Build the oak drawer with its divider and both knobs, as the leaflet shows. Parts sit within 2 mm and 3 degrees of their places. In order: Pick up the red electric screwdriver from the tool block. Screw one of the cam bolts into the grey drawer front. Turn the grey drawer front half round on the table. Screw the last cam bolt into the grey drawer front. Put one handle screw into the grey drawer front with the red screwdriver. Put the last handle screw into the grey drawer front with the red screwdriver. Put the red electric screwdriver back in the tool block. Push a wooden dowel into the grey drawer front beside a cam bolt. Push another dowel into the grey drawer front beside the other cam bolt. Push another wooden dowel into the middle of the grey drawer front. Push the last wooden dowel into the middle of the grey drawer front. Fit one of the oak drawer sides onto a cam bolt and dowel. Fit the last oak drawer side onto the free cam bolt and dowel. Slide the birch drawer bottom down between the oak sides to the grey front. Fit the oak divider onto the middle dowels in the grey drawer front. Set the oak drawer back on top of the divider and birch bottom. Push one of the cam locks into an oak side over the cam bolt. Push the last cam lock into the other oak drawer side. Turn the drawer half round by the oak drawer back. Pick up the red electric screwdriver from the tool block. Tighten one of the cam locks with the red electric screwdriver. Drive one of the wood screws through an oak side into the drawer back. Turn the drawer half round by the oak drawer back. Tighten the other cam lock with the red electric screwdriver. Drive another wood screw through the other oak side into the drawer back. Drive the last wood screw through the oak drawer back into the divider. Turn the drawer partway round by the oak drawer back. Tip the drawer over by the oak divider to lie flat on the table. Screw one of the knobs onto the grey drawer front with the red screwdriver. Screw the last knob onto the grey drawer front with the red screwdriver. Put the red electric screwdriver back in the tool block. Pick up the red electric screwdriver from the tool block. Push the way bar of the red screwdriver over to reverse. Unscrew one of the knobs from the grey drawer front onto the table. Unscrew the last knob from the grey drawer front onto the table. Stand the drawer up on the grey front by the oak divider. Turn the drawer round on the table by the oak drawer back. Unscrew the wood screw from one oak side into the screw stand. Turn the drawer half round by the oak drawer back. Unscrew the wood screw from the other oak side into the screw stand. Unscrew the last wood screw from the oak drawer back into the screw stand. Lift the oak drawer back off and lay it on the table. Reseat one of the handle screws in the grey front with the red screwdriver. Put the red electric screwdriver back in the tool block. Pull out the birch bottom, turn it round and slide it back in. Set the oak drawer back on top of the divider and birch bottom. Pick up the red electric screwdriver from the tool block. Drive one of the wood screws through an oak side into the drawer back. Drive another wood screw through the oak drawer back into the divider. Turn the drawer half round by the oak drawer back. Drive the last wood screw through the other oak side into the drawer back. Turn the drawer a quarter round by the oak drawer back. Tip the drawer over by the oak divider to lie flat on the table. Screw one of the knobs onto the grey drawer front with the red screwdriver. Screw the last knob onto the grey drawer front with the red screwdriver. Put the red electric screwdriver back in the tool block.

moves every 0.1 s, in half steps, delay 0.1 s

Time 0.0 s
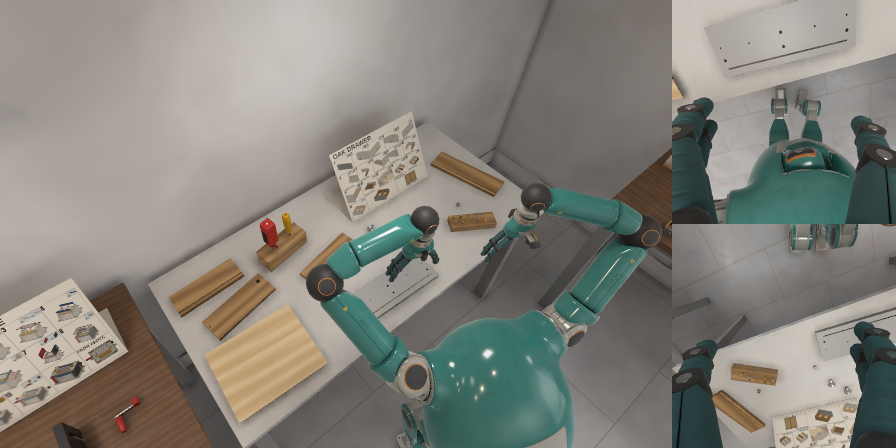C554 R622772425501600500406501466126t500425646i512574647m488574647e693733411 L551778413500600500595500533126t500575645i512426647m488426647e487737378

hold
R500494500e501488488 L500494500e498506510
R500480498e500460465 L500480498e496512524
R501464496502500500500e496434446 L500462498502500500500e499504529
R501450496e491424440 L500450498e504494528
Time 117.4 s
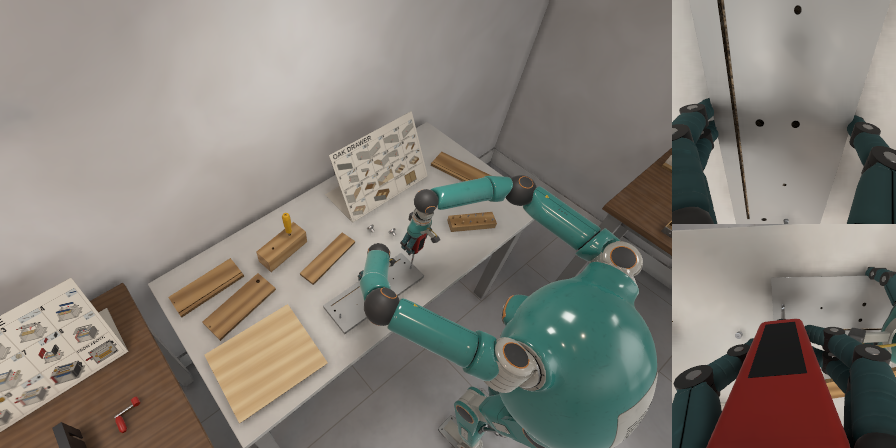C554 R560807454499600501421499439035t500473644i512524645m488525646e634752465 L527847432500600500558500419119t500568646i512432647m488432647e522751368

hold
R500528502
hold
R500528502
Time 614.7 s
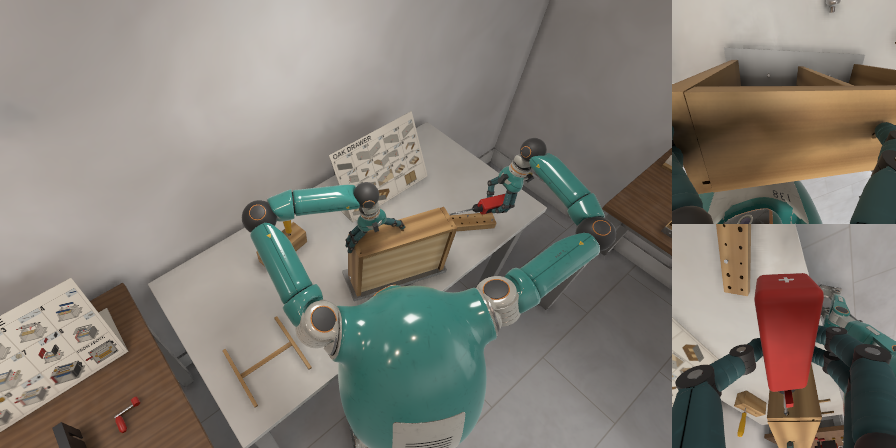C554 R627783478475596493531502405035t500476644i512528647m488527647e667739414 L526786446518598506594481530126t500592634i512408634m488407634e442730425

R477498495 Li500515509m500515509
R477498495
R477498495 Li500516509
R477498495 Lm500516509
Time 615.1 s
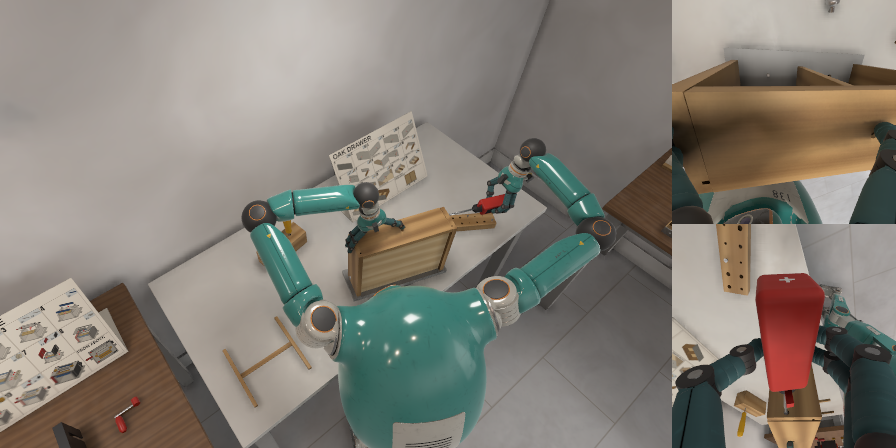C554 R626783478475596493531502405035t500476643i512528647m488528647e667739414 L526786446518598506593481530126t500592634i512407634m488407634e442730425

R477498495
Li500517510m500517510
R477498495
Li500517510m500517510
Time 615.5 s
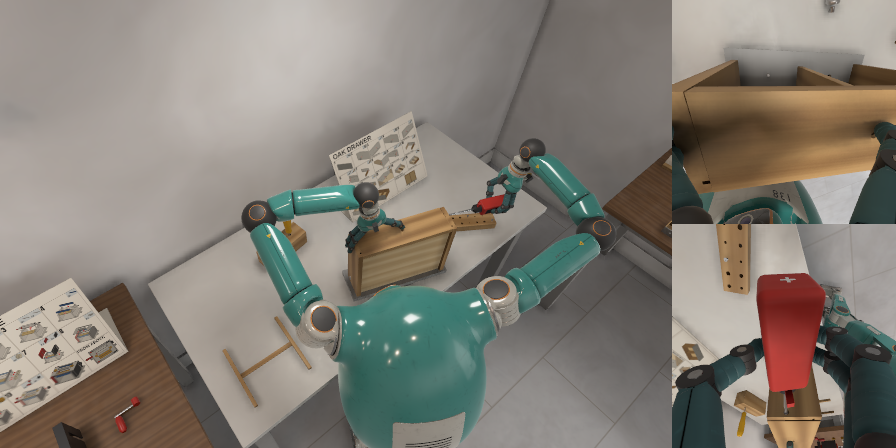C554 R626783478475597494531502405035t500476643i512528647m488528647e667739414 L526786446518598506593481530126t500592634i512408634m488408634e442730425

R477498495
Li500518510m500518510
R476498496t500539477i500461482m500461482
hold
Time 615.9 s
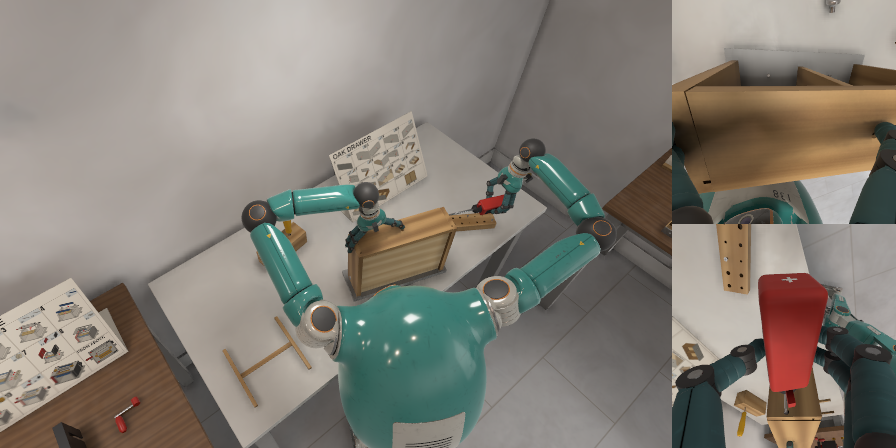C554 R626783478475597494531502405034t500477643i512529648m488529647e667739413 L526786446518598506594481530126t500592634i512408635m488408635e442730425

Li500518510
Lm500518510
Li500519510
R477500495 Lm500518510
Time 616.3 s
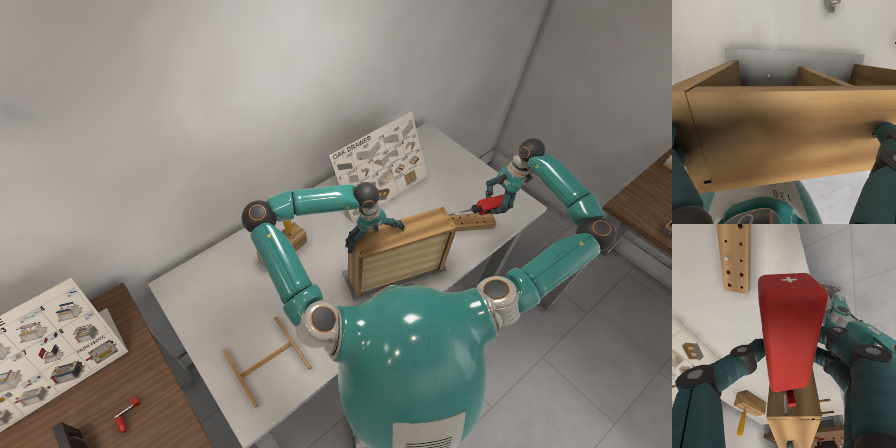C554 R625783478475597494531502405034t500477643i512529648m488529647e667739414 L525786446518598506594481530126t500592634i512408635m488408635e442730425

Lm500518510
R477498495
R477498495 Lm500519510
hold
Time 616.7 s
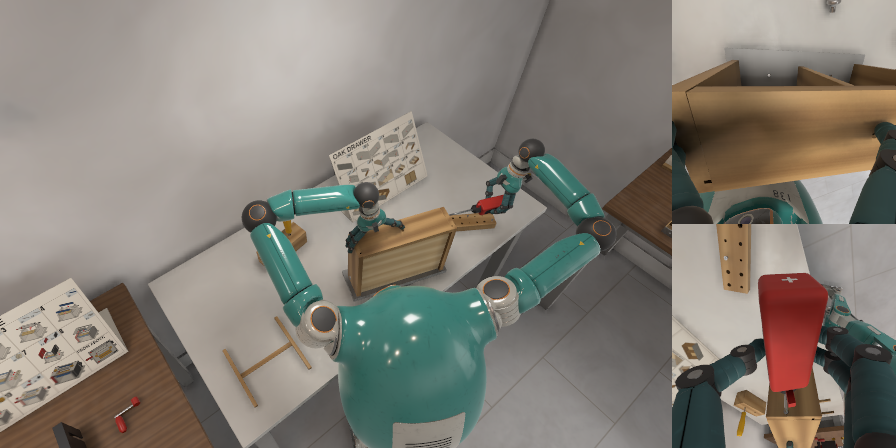C554 R625783478475597494531502405034t500477643i512529648m488529647e667739414 L525786445517598506594482530126t500592634i512409635m488409635e442730425

R477498495
hold
hold
R476500496
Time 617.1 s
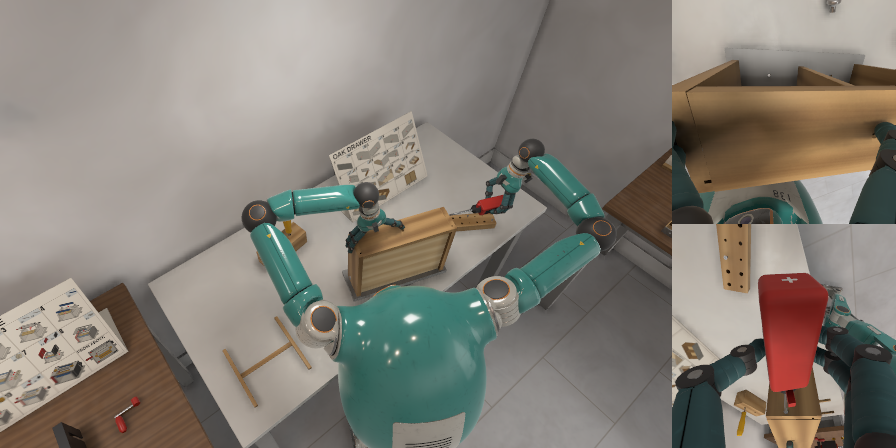C554 R625783478475597494531502405034t500477643i512529648m488529647e667739414 L525786445517598506594482530126t500592634i512409635m488409635e442730425

hold
R477500495
R475498494
hold
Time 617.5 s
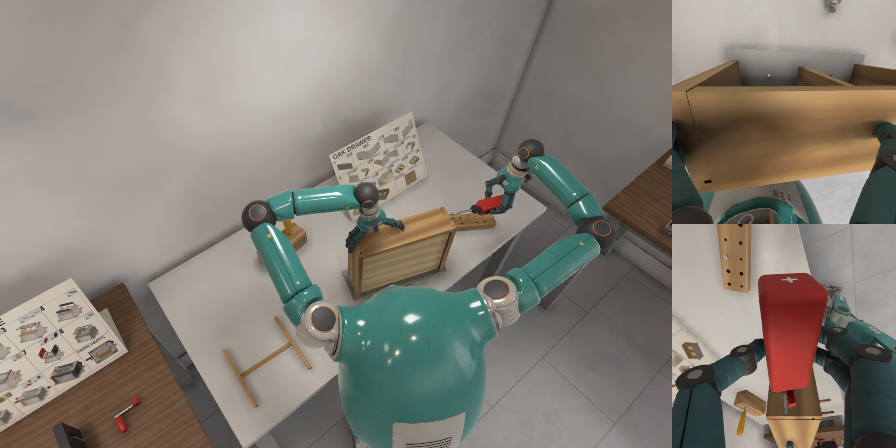C554 R625783478475597494531502405034t500477643i512529648m488529647e667739414 L525786445517598506594482530126t500592634i512409635m488409635e442730425

hold
Lm500519509
hold
Lm500518509
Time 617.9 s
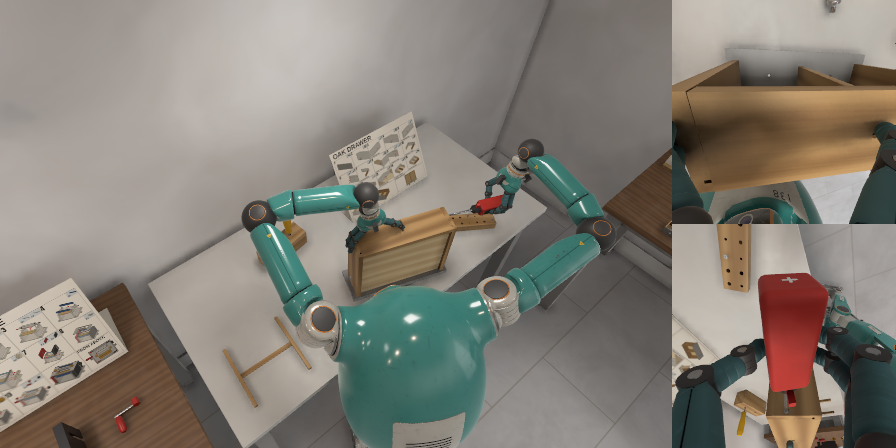C554 R624783478475597494531502405034t500478642i512529648m488529647e667739414 L525786446517598506594482530126t500592634i512409635m488410636e442730425

hold
hold
Lm500516509
R477500495
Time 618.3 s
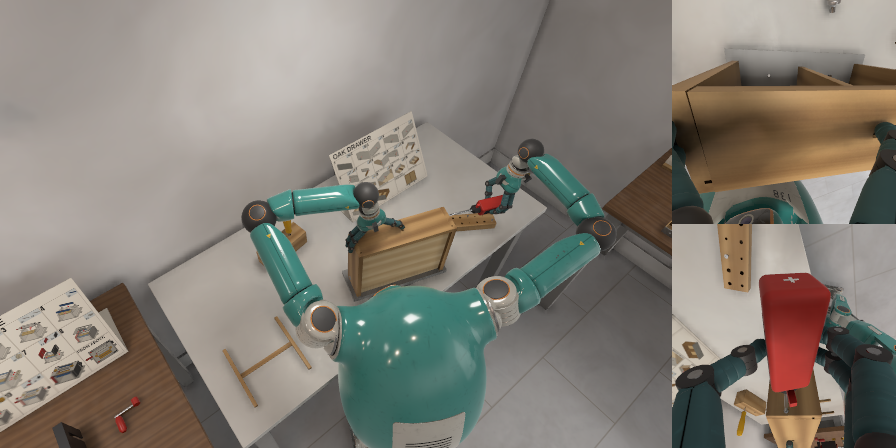C554 R624783478475597494531503405034t500478642i512530648m488530648e667739414 L525786446518598506594481530126t500592634i512409635m488410636e442730425

hold
hold
R475500494
Li500517509
hold
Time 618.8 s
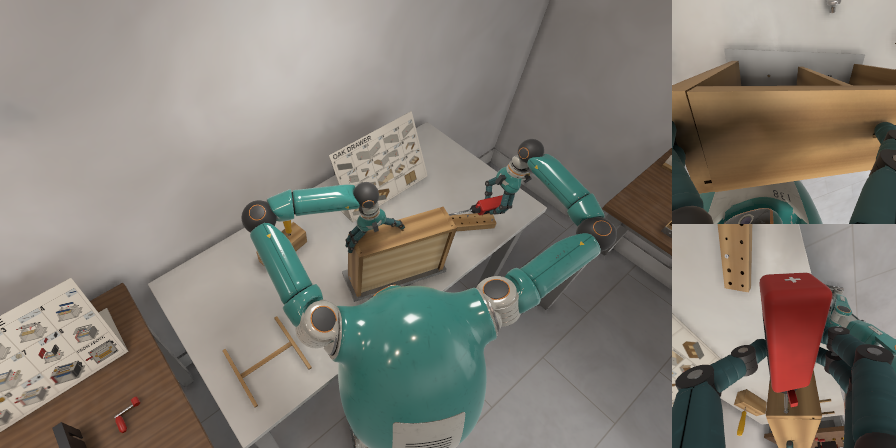C554 R624783478475597495531503405034t500479642i512530648m488530648e667739413 L525786446517598506594481530126t500592634i512409635m488409635e442730425

Rt500537480
Lm500516509
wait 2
R486500497
R498500500
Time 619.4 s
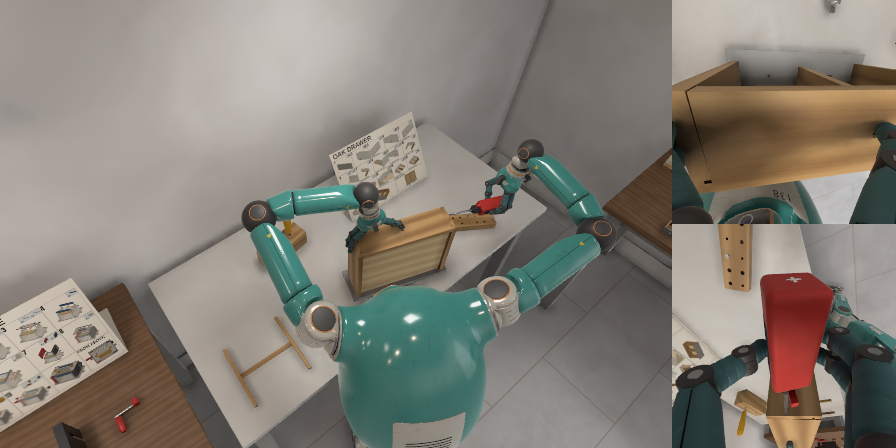C554 R624783478475597495531503405034t500479641i512531648m488531648e667739413 L525786446518598506593481530126t500592634i512409635m488409635e442730425

R515500506
R532500512 Li500516509
R536502513 Lt500498501i500512507
R531502509t500539477i500461483m500461483 Li500508504m500507504
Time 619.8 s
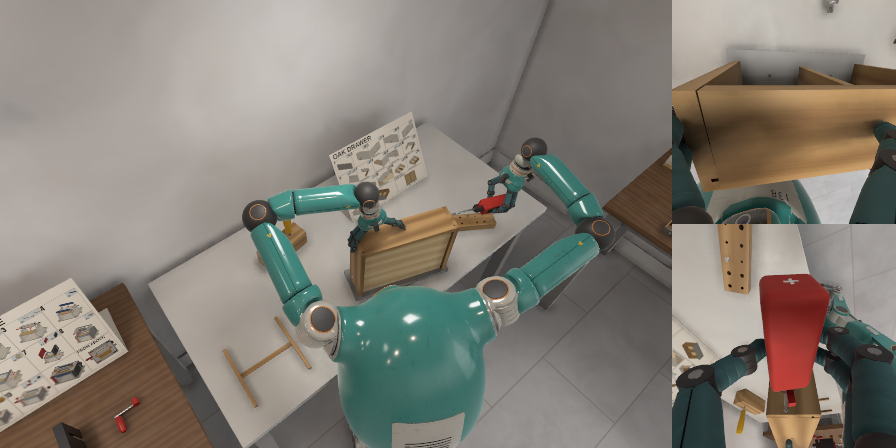C554 R628783479473596493532502405035t500477643i512529647m488529647e667739414 L526785446518598506594481530126t500591635i512417640m488416640e443730425

R518500504 Li500503502m500502502
Lt500499501i500499500m500498500
Lt500499500i500497498m500497498
Li500496497m500496497
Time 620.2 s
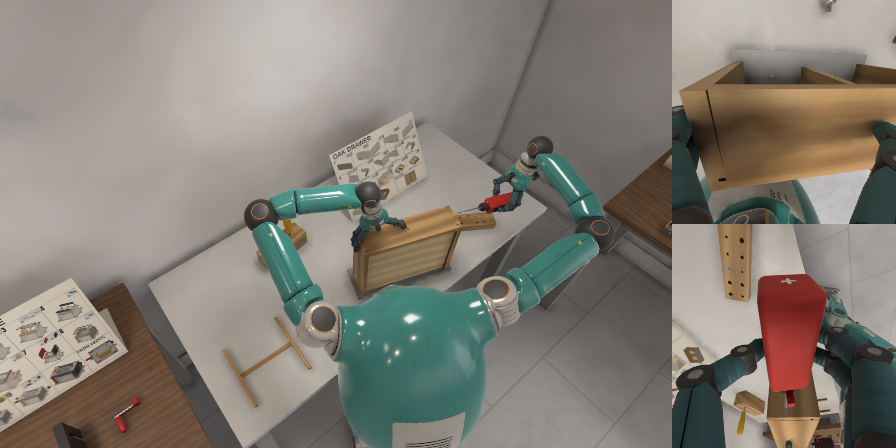C554 R632783480473596492532501405035t500477643i512529647m488529647e667740414 L527786446518598506594481530126t500591635i512420642m488420642e444730426

Lt500499500i500494496m500495496
Lt500500501i500493496m500493496
L496496499t500501500i500493496m500493496
L494486499
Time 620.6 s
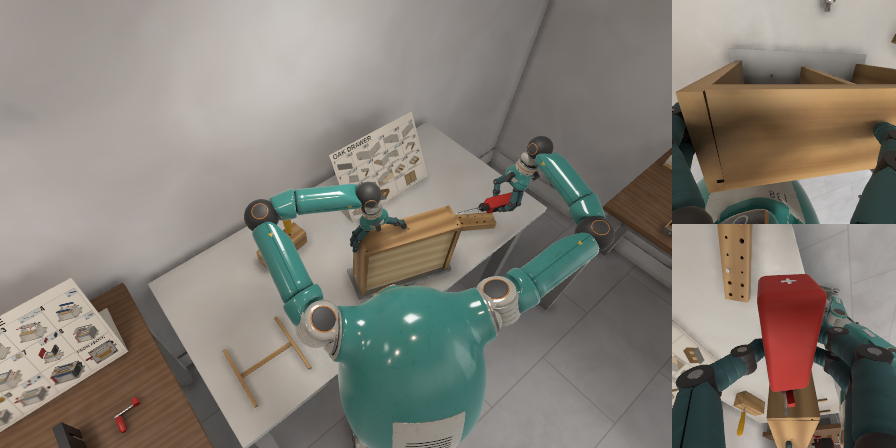C554 R632783480473596492532501405035t500477643i512529647m488529647e667740414 L528786446518598506594481530126t500591634i512415639m488415639e444730426

L492472498
L491458496
R500498500 L491450496
L491448496
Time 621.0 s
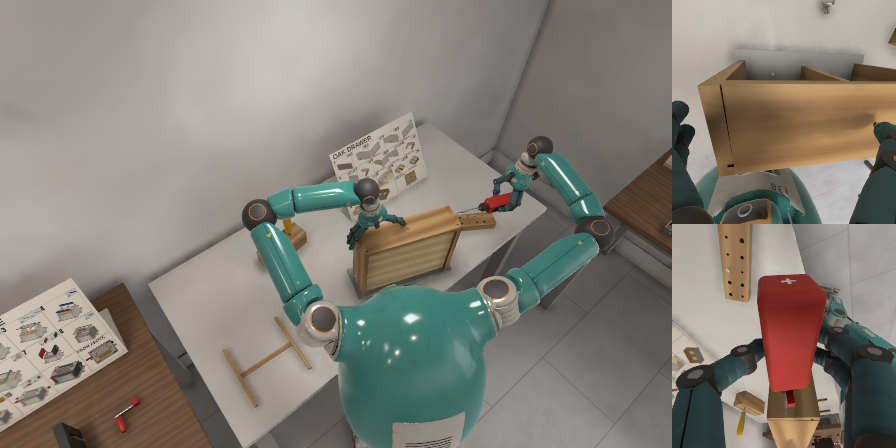C554 R632783480473596492532501405035t500477643i512529647m488529647e667740414 L526782446518598506594481530126t500592635i512410636m488410636e442728424

L492458498
L494470499
L496486499
hold
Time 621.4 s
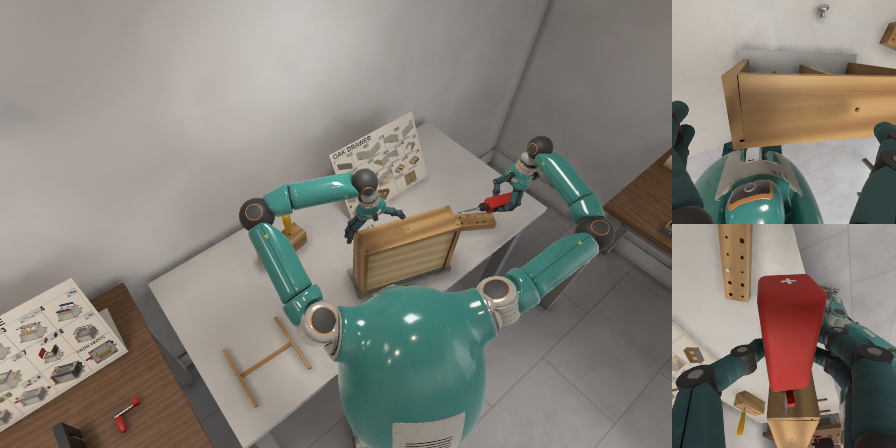C554 R632783480473596492532501405035t500477643i512529647m488529647e667740414 L524771445518598506594481530126t500592635i512410636m488409636e442724422

hold
Rt500540476i500462484m500462484
hold
Lt500498502i500502502m500502502
Lt500493505i500507505m500507505
Lt500487509i500513509m500513509
Lt500486509i500514509m500514509
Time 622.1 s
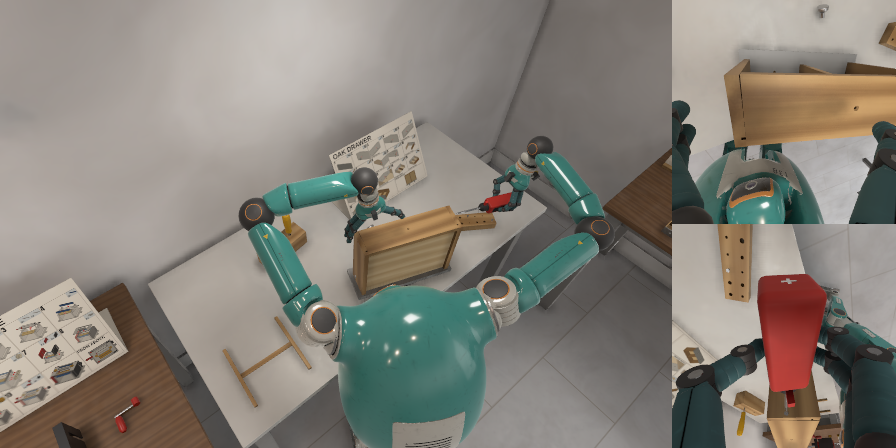C554 R632783480473596492532501405035t500477643i512529647m488529647e667740414 L524771445518598506594481530126t500589636i512411638m488411638e442724422

Lm500511506
Li500506503
hold
hold
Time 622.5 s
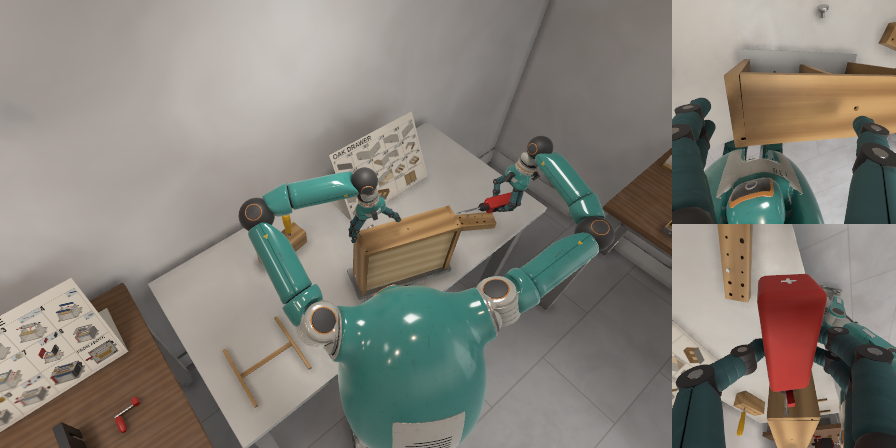C554 R632783480473596492532501405035t500477643i512529647m488529647e667740414 L524771445518598506594481530126t500576645i512425646m488425646e442724422

B499499500
B492495500
B479488499
B469481498
B466480498
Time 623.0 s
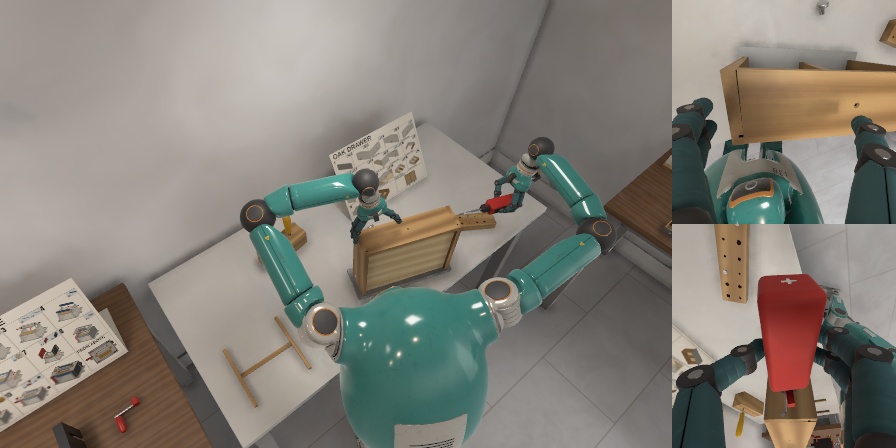C554 R634784478474596491532500405035t500477643i512529647m488529647e670740411 L526771443519598506594481530126t500575646i512426646m488426646e444724418

Rt500540474 B473484499
L497502503 B487492500
hold
hold
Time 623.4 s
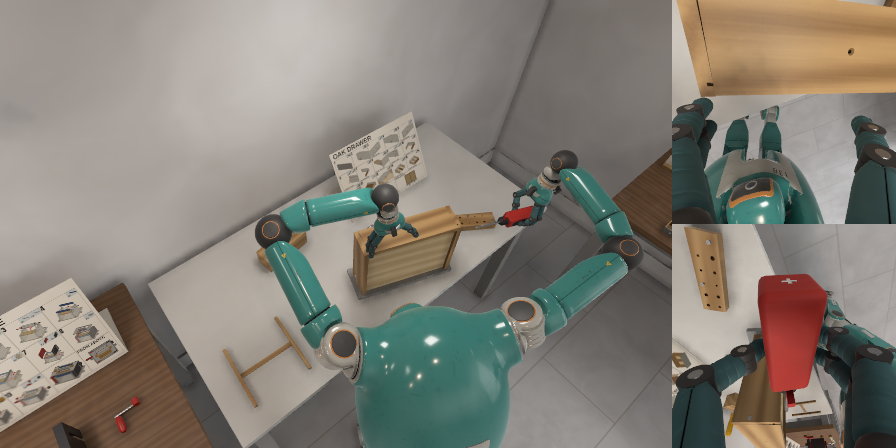C554 R645783465473596493532502405035t500477643i512529647m488529647e678739400 L536770430518598507594481529126t500575646i512426646m488426646e453724408

R497498503
hold
hold
hold
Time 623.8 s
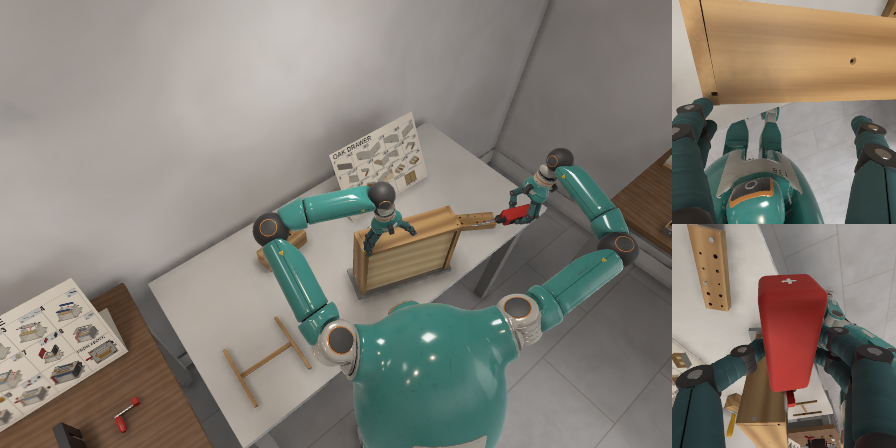C554 R643783467473596492532501405035t500477643i512529647m488529647e678740401 L535771432518598506594481529126t500575646i512426646m488426646e452724409

hold
hold
hold
L503498503500508500500t500496500i500505500m500505500
